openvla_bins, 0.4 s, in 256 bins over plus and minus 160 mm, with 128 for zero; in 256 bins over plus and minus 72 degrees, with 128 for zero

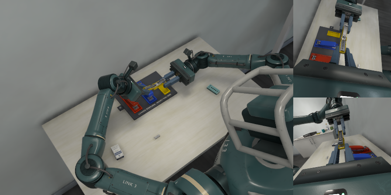R 72 -62 1268, -81 49 -33, -59 -66 47, 18. L -8 -29 1213, 57 8 82, 59 66 -47, 18. Base. Camera 1124, -1 -58 -81

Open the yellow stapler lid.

128 128 128 128 128 128 32 127 128 128 128 129 128 68 128 128 128
